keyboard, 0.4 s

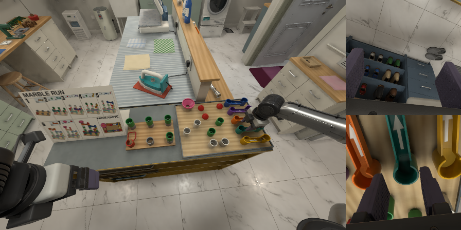R 409 558 293, 0 100 0, 11 0 -99, 42. L -238 318 0, 0 100 0, 95 0 31, 94. Base. Head -18 57. Camera 657, 0 84 54, 100 0 0

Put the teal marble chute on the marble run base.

R> d5
